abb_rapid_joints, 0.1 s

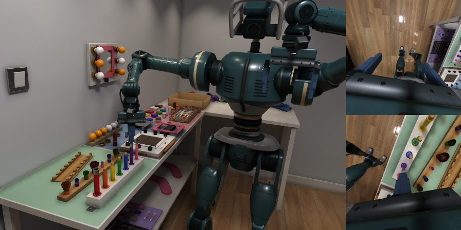R joints -34 97 16 118 88 -68 -16, 350 -392 153, 4 6 -100, 74 -67 -1, 0. L joints 133 43 -102 107 -56 98 -117, 379 173 438, 0 0 -100, 0 -100 0, 110. Torso joints 457. Base. Camera 1166 226 556, -85 -45 -27, -48 88 5
T_ROB_R: MoveAbsJ [-34.0,96.9,16.1,118.4,88.0,-67.8,-16.3], vmax, fine, tool0;
T_ROB_R: g_MoveTo 0.0;
T_ROB_L: MoveAbsJ [132.9,43.3,-102.5,106.7,-55.5,98.2,-117.4], vmax, fine, tool0;
T_ROB_L: g_MoveTo 110.0;
Set_torso [457.4];
Set_base [0.0,0.0,0.0];

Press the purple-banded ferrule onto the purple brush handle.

T_ROB_R: MoveAbsJ [-34.2,97.0,16.1,118.3,87.9,-67.5,-16.3], vmax, fine, tool0;
Set_base [0.2,0.0,0.0];
